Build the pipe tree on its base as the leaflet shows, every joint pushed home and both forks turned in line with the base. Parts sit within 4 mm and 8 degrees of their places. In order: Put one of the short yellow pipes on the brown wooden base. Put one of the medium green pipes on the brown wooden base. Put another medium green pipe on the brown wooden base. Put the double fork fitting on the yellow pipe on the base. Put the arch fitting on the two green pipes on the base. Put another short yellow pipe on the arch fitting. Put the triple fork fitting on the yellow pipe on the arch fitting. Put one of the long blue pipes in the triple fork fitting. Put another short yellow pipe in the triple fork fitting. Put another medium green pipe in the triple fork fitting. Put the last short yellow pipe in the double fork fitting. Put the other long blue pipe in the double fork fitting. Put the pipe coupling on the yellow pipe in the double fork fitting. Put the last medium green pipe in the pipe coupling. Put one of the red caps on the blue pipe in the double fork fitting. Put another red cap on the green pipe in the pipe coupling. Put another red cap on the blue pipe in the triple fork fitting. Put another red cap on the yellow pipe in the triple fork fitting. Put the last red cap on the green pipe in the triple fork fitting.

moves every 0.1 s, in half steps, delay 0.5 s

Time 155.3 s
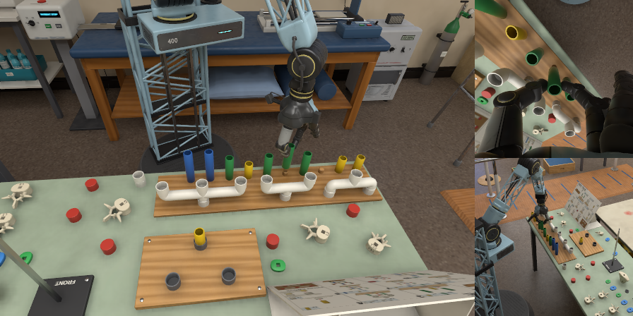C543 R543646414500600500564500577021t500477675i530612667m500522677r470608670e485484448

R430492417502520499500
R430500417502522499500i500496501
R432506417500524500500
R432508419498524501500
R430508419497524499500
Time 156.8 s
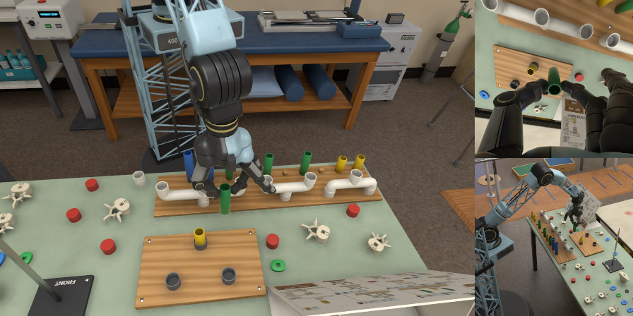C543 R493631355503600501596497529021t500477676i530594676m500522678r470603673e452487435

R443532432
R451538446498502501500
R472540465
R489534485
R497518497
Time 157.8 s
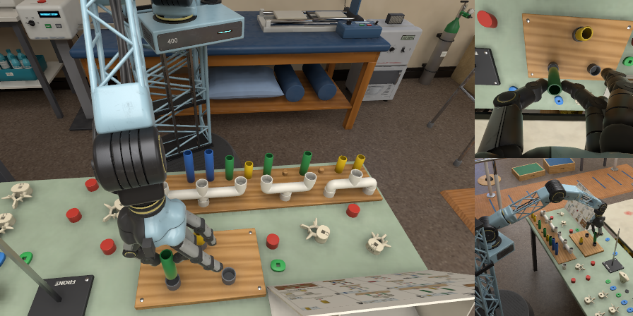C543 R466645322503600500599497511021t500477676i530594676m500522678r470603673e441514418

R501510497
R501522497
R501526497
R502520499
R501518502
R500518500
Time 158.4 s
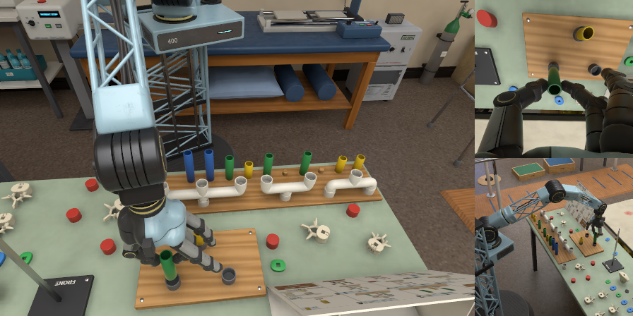C543 R466645322503600500599497511021t500477676i530594676m500522678r470603673e441514418

R500518500
R500518500
R500518500
R500516500
hold
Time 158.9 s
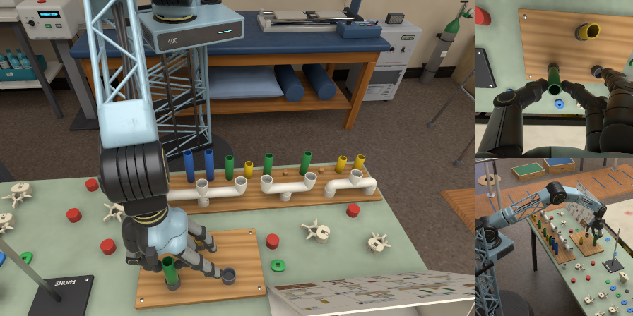C543 R466651321503600500599497511021t500477676i530594676m500522678r470603673e442518416

hold
Rt500505499m500492498r500503498
R501502502t500500501m500499500r500501500
Rt500499500m500501500
hold
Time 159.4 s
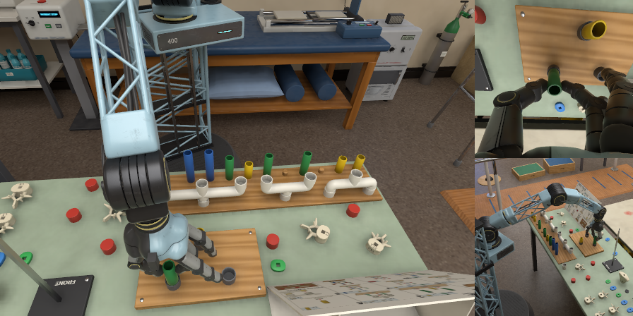C543 R466655321503600500599497511021t500478676i530594676m500522677r470603673e442521415

R500502500t500499499m500501499
R500496500t500498500i500502499m500501500
R500480500t500494500i500506498m500505500r500503498
R503462503t500490500i500515492m500509501r500512492
R516444516t500489500i500517491m500511501r500516488
R531436532i500516490m500507500r500515489
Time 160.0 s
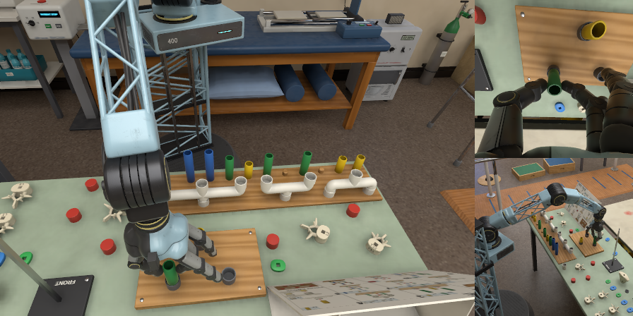C543 R466655321503600500599498511024t500476676i530594676m500523678r470603673e442521415

R552450553i500514490r500510492
R568472569i500512491r500509492
R574488575i500509493r500505496
R574494575r500503497
R572500576
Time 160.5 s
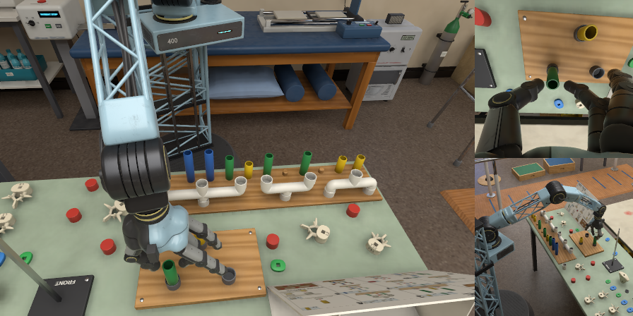C543 R468648323503600500599497511040t500468676i530607670m500531678r470613666e442515418

R574502575
R574502575
R573504578
R574504575
R574504575501500502500
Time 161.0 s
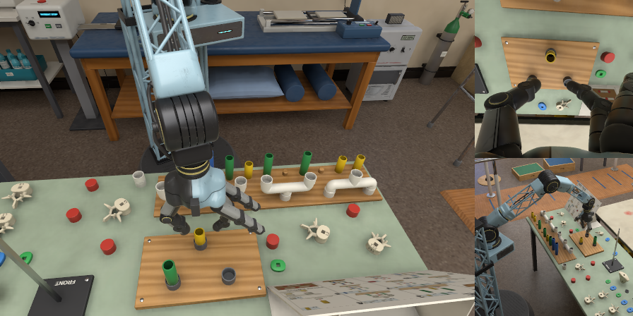C543 R485640340502600499599498511048t500463676i530624657m500535678r470623658e450499427

R574504575
R575506577
R574504575
R574504575
R575504577
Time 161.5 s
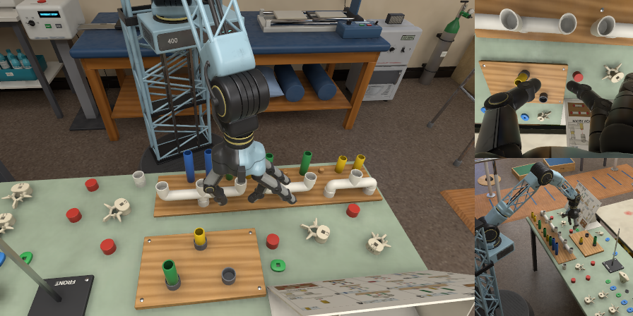C543 R505641361502600499599498511048t500463676i530625657m500535678r470624657e462491434

R574504575
R574506575
R572506576503500501500
R572508576
R574510573
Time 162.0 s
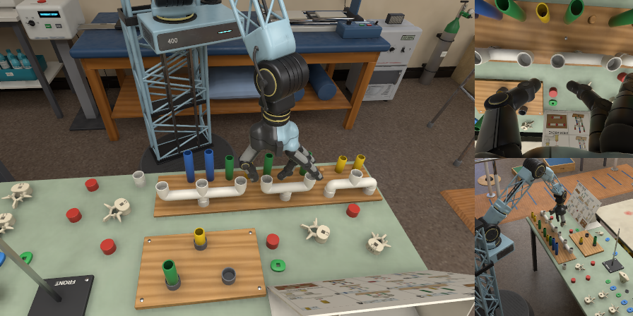C543 R525642382501600499599499511048t500463676i530625657m500535678r470624657e477486442

R568514569500498500500
R557516560
R538520540
R521522521
R509514508
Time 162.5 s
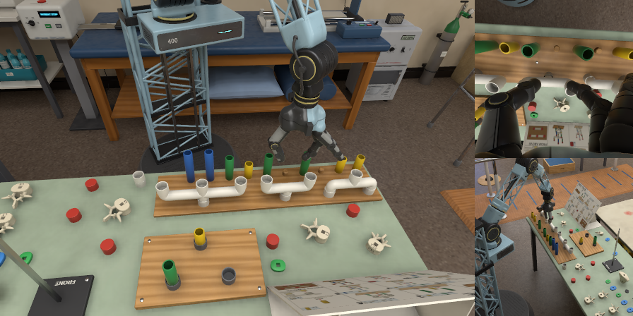C543 R545644403500600500599500510048t500463676i530625657m500535678r470624657e491484451

hold
R498500501
hold
hold
hold
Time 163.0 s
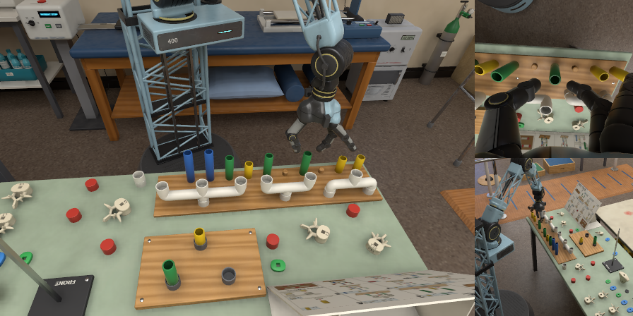C543 R558649416500600500599500511048t500463676i530625657m500535678r470624657e502486456

R500508500t500504500m500497500
R499520498t500505500m500495500
R499528498t500505500
R500528500t500505500m500496500
R500522500t500505500m500496500
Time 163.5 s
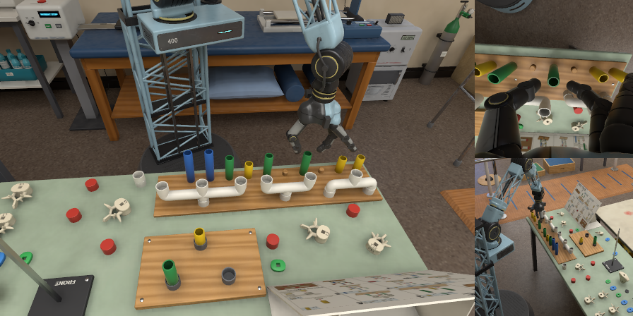C543 R558650417500600500599500511048t500463676i530625657m500535678r470624657e502486456

R500518500t500505500m500496500
R500510500t500505500m500496500
Rt500505500m500496500
Rt500505500m500496500
Rt500505500m500496500
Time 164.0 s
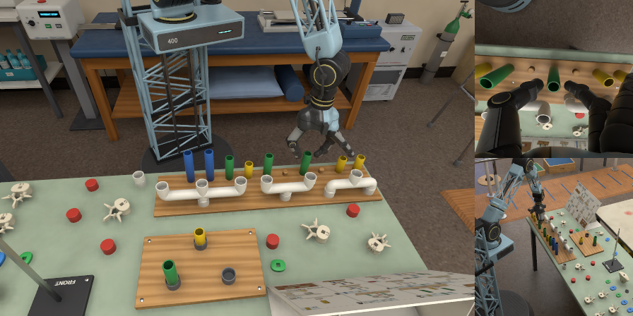C543 R558655417500600500599500511037t500469676i530625657m500530678r470624657e504490454

Rt500505500m500496500
Rt500502499m500497499
Rt500505498i500497502m500491497r500496504
Rt500508496i500493506m500485494r500493506
R500496500t500510496i500492506m500484494r500493506
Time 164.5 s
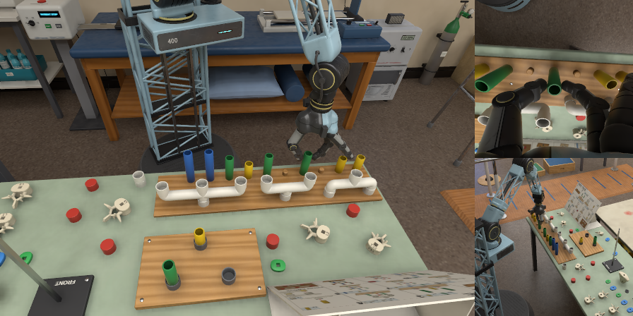C543 R558657417500600500599500511025t500476676i530625657m500524678r470624657e505492453

R500478500i500492506m500484495r500492506
R500454500t500510497i500492506r500492506
R497430497i500492505r500492506
R493416490i500492505r500492505
R478416471i500492505r500492505
R465424450500502500500i500492505r500493504
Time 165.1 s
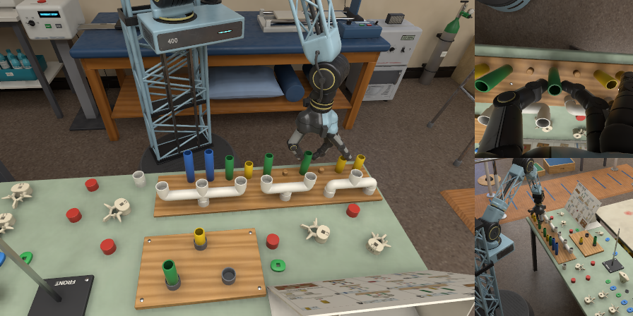C543 R558657417500600500599500511022t500478675i530619662m500522677r470619662e505491454

R452448429500514500500i500492505r500492504
R447470420502526499500i500492504
R447484420502532499500r500494503
R449490426500536500500r500494503
R455492430498536501500i500497501
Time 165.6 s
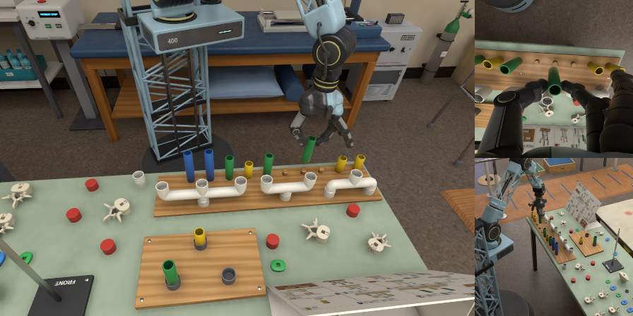C543 R557639414500600499599500511021t500478675i530607670m500522678r470607670e496480458

R457492436498536501500
R458492440500536500500
R460492439499536498500
R460494441497536499500
R461494443498536501500
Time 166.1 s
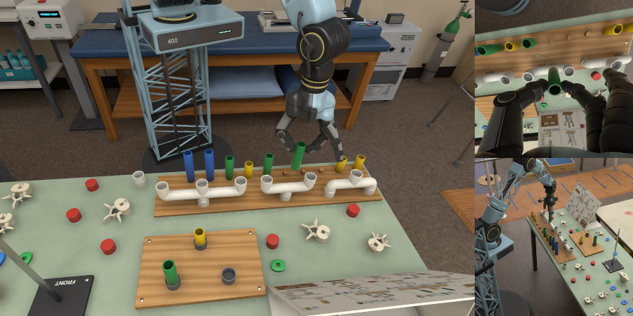C543 R543630393501600500599499488021t500478675i530597675m500522678r470598675e487479454

R464492444498536501500
R463492443497536499500
R460492441497536499500
R459492442499536498500
R458494440500536500500
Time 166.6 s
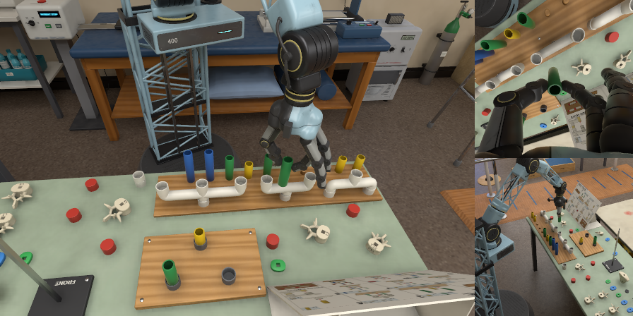C543 R532628376501600499589499455021t500478675i530595676m500522678r470595676e484481450

R456492434498536501500
R455490430497536499500
R452492427499534498500
R445494419499530498500
R444504415498522501500
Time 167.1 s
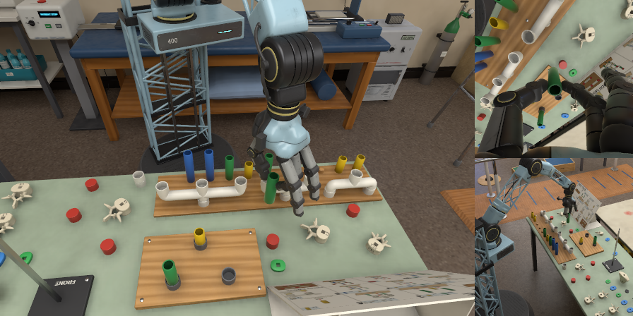C543 R522626361501600498568498427021t500478675i530595676m500522678r470595676e482485445

R448530422498512501500
R457556436
R472574458
R487576479
R496562493
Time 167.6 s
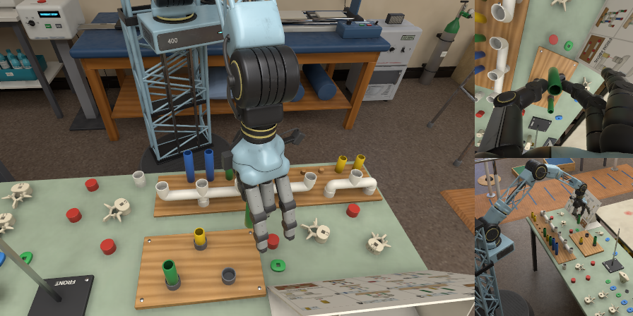C543 R509624341501600498541498409021t500478675i530595676m500522678r470595676e479494437

R499542498
R500520500
hold
hold
hold
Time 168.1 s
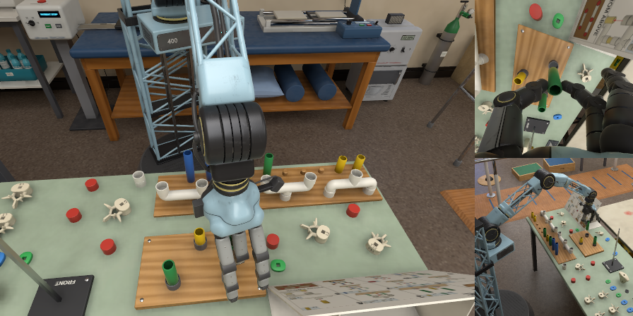C543 R499639326501600498536498407021t500478675i530595676m500522678r470595676e476511425

R499512503
R497522503497500499500
R497524503
R498520501
R500520500
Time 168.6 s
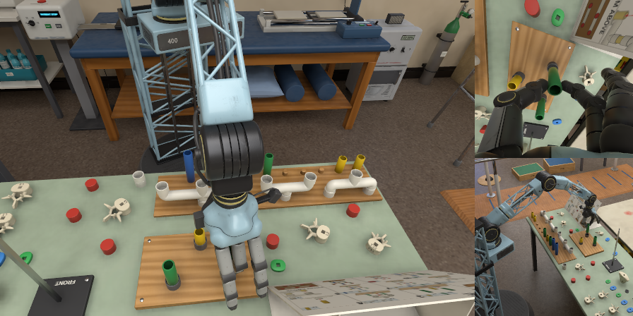C543 R499644325501600497537497407021t500478675i530595676m500522678r470595676e476514423

R500518500
R500516500
R500518500
R500518500
R500516500
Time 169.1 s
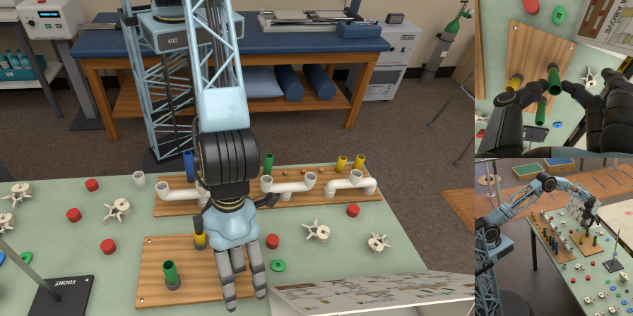C543 R498649326501600496536496407021t500478675i530595676m500522678r470595676e476515423

hold
hold
Rt500507498m500488496
R501500502t500502499m500496499
Rt500499500m500501500
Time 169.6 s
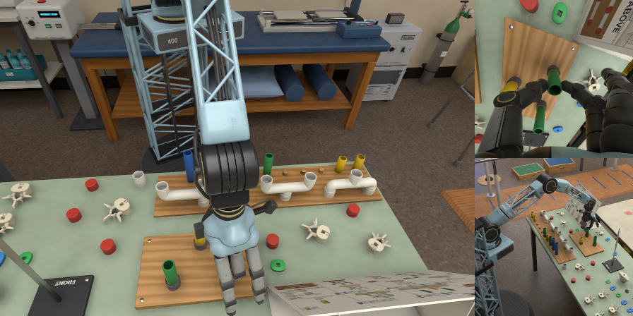C543 R498654326501600496536496407021t500478675i530595676m500522678r470595676e476518421

hold
R500500500t500499500
R500496500t500499500m500501500
R500480500t500497500m500503500
R501458502t500491500i500510495m500507500r500510495
R504432507500502500500t500488500i500519489m500509500r500517491
